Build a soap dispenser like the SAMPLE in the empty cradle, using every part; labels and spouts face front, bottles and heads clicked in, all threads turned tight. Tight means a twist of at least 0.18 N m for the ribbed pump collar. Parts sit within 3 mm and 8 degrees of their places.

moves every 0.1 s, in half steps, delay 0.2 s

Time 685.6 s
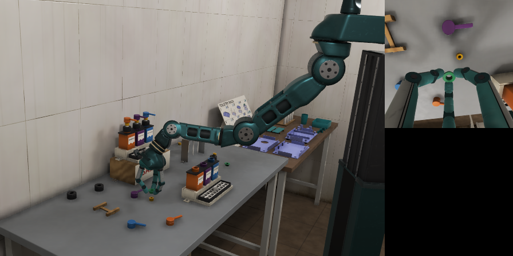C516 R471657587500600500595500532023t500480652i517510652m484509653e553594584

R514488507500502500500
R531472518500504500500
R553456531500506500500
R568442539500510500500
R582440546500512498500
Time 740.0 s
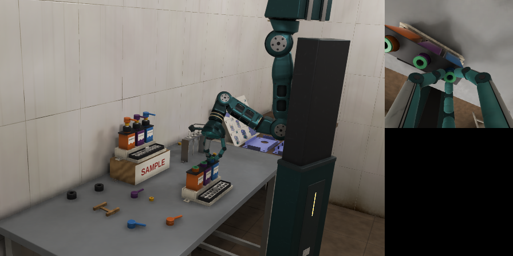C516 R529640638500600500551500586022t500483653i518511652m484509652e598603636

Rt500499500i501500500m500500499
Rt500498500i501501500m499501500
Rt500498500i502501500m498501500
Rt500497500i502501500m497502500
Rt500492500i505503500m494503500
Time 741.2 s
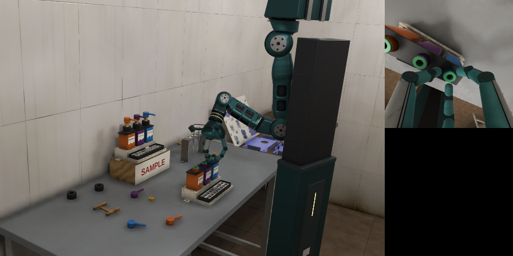C516 R529640638500600500551500586036t500473653i523513653m477513652e598603636

R490458536500494500500t500505500i496498500m504498500
R477460563500488502500i496498500
R441472593499488512500t500504499i495497498m504498499
R410484616501490522500t500511495i486492493m513492494
R400490629507490526500t500501500i499500500m501499500
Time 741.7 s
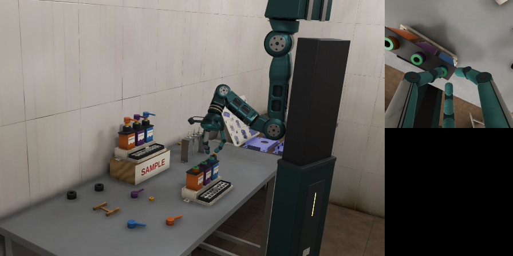C516 R527632645499600500548500588029t500478653i520511653m480512652e590604638

R403492635513486527500t500498501
R411494638519482523500
R421498640523478519500
R429502645531470514500
R439506651540462506500i501501500
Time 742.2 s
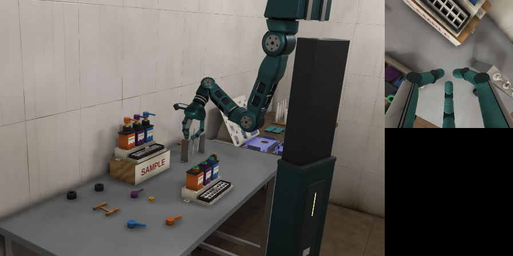C516 R502629679477597505536503593023t500480652i517510652m483510652e568601655

R452512656546452496500
R466516655549440488500
R487516640543426476500
R506514614532420466500
R522508575516424463500
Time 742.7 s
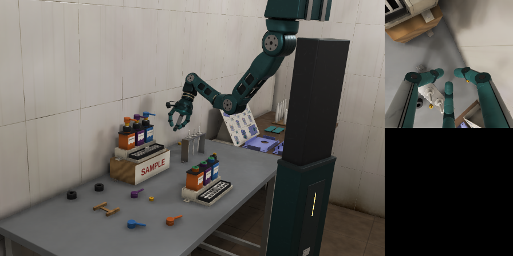C516 R487631720468591526497471596025t500479652i518511652m482510652e550587676

R530502540502432462500
R535496518494432462500
R540486506490424461500
R540478498490418465500
R536474500489418471500
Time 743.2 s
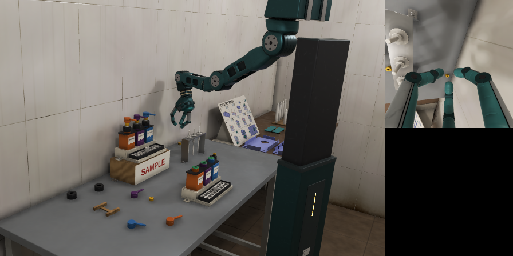C516 R493633739481596518430474566025t500479652i518511652m482510652e537564692

R530476505491420476500
R519476515493422482500
R511480523496420490500
R504482532498418496500
R502486536500416498500
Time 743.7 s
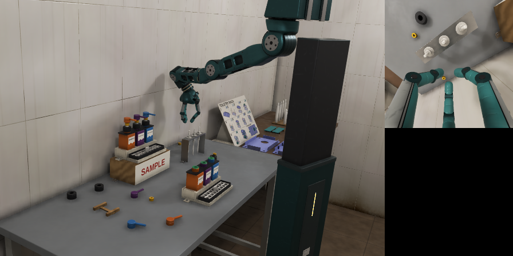C516 R502627740498600501400498501025t500479652i518511652m482510652e531555694

R498484540502416498500
R498484540502416500500
R498484540502416500500
R500484540500416500500
R500484538500418500500
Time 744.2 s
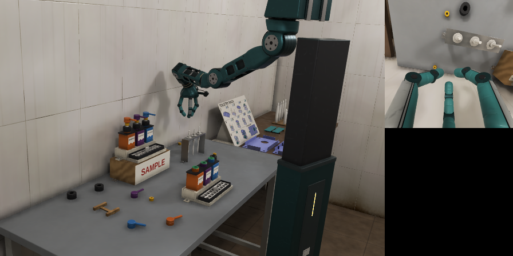C516 R503622750500600499427500431025t500479652i518511652m482510652e536565691

R500486536502426502500
R501490526502446500500
R499494516500466500500
R500496508
hold
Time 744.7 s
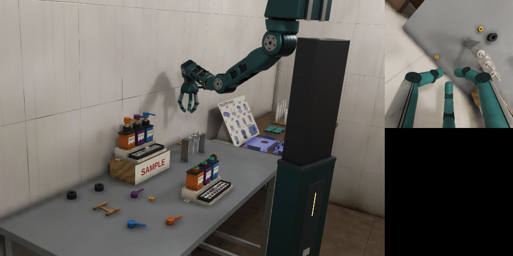C516 R503618760501600500487500401025t500479652i518511652m482510652e542569692

R498500500502500502500
hold
R500500498500500500500
R500502498
R500510500e500508500
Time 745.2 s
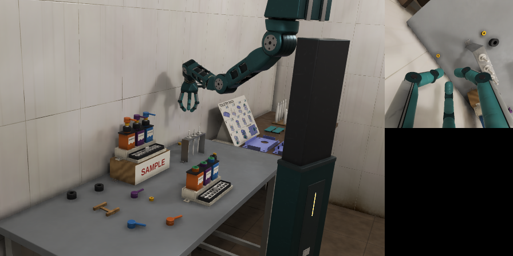C516 R502618761500600500494500400025t500479652i518511652m482510652e543570692

R500522500e500522500
R500536500e500536500
R500546500e500542500
R500552500e500544500
R500550500e500544500
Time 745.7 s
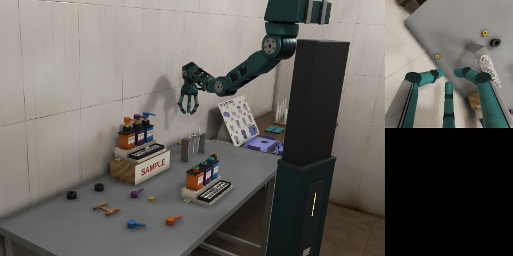C516 R502622761500600500494500400025t500479652i518511652m482510652e543574692

R500546500e500544500
R500542500e500544500
R500542500e500544500
R500542500e500544500
R500542500e500544500
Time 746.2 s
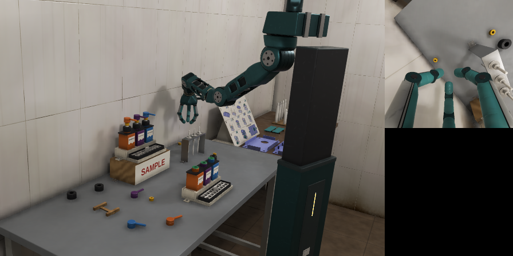C516 R502636761500600500494500400025t500479652i518511652m482510652e543586692

R500542500e500544500
R500544500e500544500
R500544500e500544500
R500542500e500544500
R500536500e500542500
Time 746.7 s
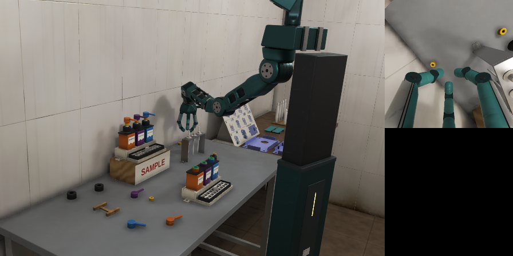C516 R502647761500600500494500400025t500479652i518511652m482510652e543598692

R500524500e500536500
R500512500
hold
hold
hold
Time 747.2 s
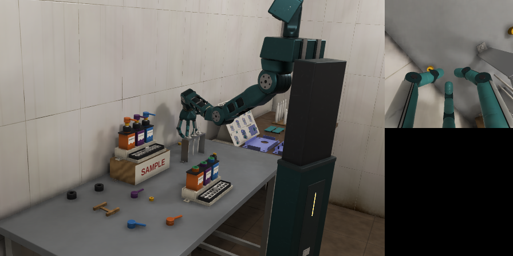C516 R502655761500600500494500400025t500479652i518511652m482510652e543607692

hold
R496506508504500504500
R487510519508500510500
R478518533511500519500
R472522543513500525500
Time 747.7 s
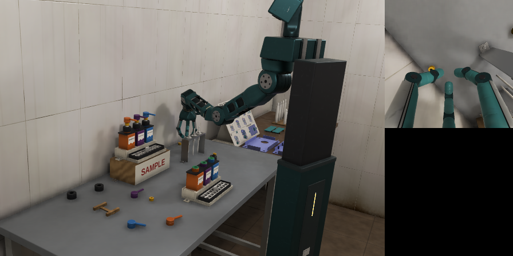C516 R502656762498600502494502400025t500479652i518511652m482510652e543607692

R478520537513500523500
R485514525509500516500
R491508512506500508500
hold
hold
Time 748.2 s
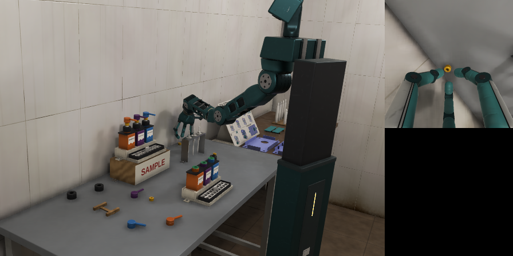C516 R496661771481598511493510401025t500479652i518511652m482510652e545607694

hold
R498510502
R496522504
R494530504
R492530504
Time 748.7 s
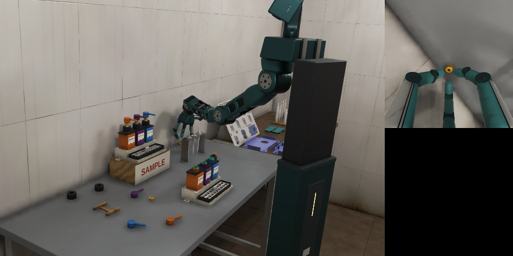C516 R495662771481597512493511401025t500479652i518511652m482510652e545607694

R494526504
R496522502
R498512502
hold
hold
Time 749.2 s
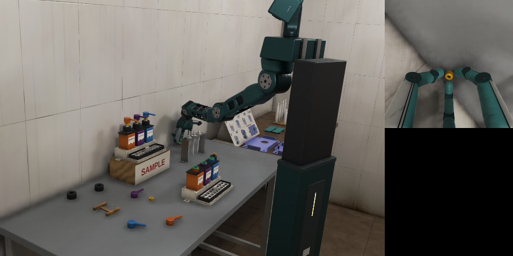C516 R494669772481597512493511401025t500479652i518510652m482510652e543604696

Rt500502500i499499500m502499500
Rt500505500i497498500m503498500
hold
Rt500505500i497498500m504498500
Rt500505500i497498500m504498500
hold
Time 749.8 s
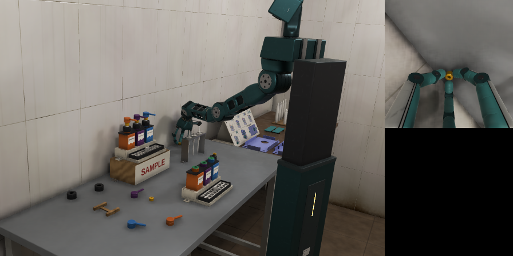C516 R494669772481597512493511401018t500484652i515509652m485509652e543603696

Rt500501500i501500500m501500500
Rt500503498i497498498m504498498
hold
Rt500504498i495497498m505497497
Rm505498498
Ri496498499
hold
R502500500
R512494497
R526490491
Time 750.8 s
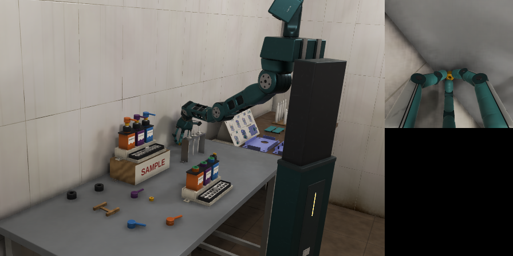C516 R494669772481597512493511401013t500487652i514508652m487508652e543603696

R544488492
R562486495
R582488498
R594490501
R600494497t500501502i499499502m501500502
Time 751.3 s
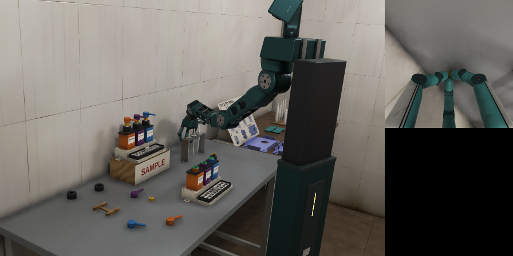C516 R502666770481597512493511401006t500490651i511506651m491505651e550613692

R600496493
R597498485t500502501i498499501
R591498474t500505500i496498500m504498500
R578500460t500505500i495497500m504498500
R544500470m505497500
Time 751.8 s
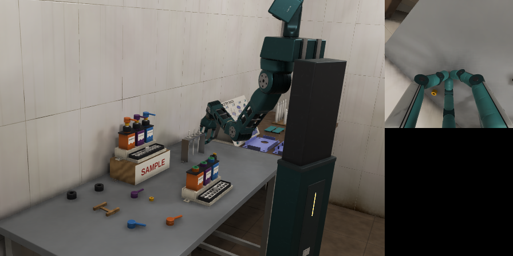C516 R529664769480597512493511401004t500491653i509505653m491505652e565625685

R513500489t500503498i496498498m504498498
Rt500506497i494496496m507496496
hold
R490500502500498500500m506497497
R470498505500496498500t500498498i500500498m500500498
